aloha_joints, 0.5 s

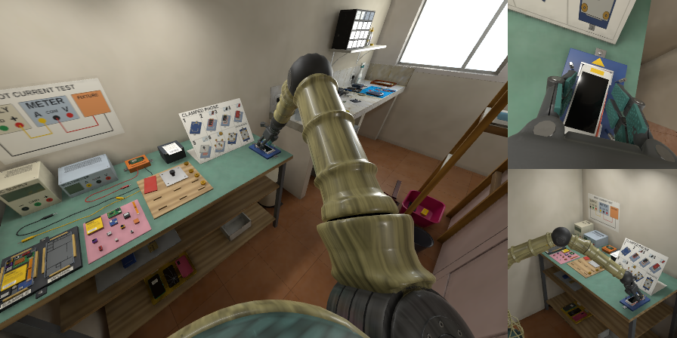R joints 120 24 -16 67 40 -32 111, 949 -616 46, 49 8 -87, 17 -99 0, 62. Torso joints 596. Base. Camera 124 -45 636, 67 -40 -62, -51 -86 0
[2.095, 0.416, -0.273, 1.177, 0.703, -0.550, 1.944, 0.56, 0.596, 0.000, 0.000, 0.000]

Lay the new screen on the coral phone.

[2.104, 0.412, -0.279, 1.182, 0.702, -0.552, 1.950, 0.56, 0.596, 0.000, 0.000, 0.000]
